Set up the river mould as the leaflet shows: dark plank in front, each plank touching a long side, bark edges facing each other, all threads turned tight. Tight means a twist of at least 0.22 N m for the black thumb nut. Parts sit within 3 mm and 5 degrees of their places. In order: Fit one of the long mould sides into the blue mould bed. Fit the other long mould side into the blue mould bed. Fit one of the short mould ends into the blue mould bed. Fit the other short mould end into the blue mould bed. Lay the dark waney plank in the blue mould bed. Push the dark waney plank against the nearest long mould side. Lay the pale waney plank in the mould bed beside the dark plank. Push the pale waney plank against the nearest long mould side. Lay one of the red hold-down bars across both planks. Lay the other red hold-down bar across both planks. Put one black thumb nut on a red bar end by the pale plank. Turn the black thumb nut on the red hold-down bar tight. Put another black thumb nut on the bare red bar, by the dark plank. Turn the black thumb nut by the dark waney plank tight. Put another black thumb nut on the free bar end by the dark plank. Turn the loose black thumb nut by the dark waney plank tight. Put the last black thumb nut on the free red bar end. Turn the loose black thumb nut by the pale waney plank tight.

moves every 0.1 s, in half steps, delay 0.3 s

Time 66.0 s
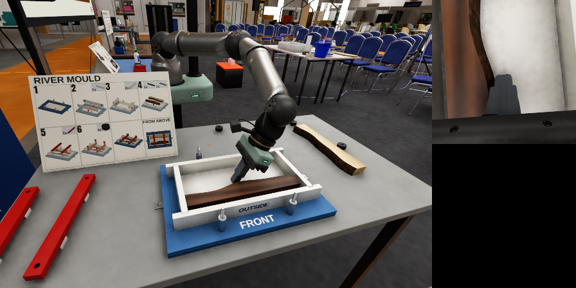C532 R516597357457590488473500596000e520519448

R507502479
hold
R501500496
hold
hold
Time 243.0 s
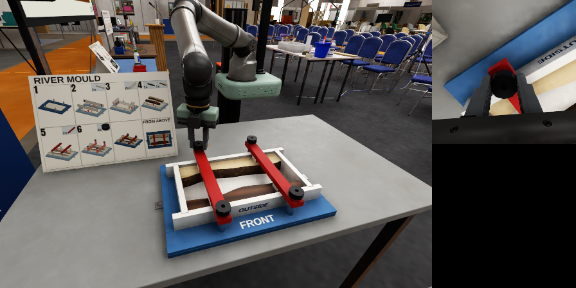C532 R489583381500600500591500458031e475492465

R500500500500618500500
R500500500500618500500
R500500500500616500500e523480492
R500500500500616500500
R500500500500618500500
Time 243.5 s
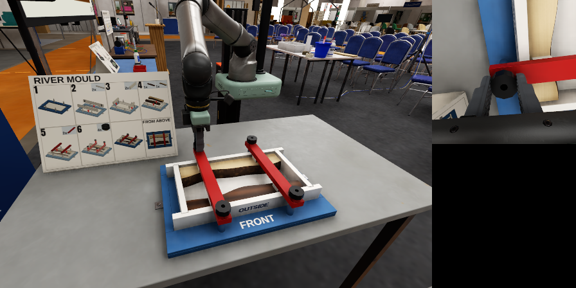C532 R489583381500600500501500400031e482485462

R500500500500618500500
R500500500500618500500e527484492
R500500500500618500500
R500500500500616500500
R500500500500616500500
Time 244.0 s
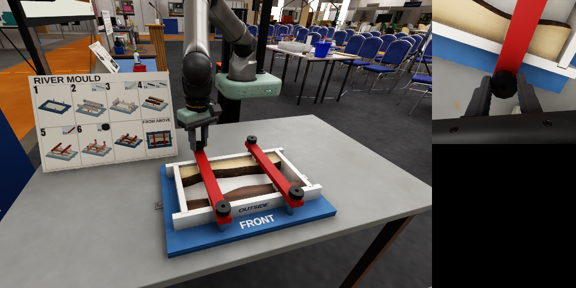C532 R489583381500600500411500455031e489480460

R500500500500618500500
R500500500500618500500e531490489
R500500500500616500500
R502500500500616500500
R502500500500616500500
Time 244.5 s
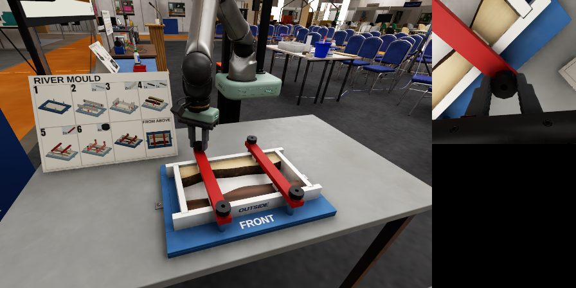C532 R489583381500600500421500561031e499476457

R502500500500618500500e533496489
R500500500500618500500
R500500500500616500500
R500500500500616500500
R502500500500618500500
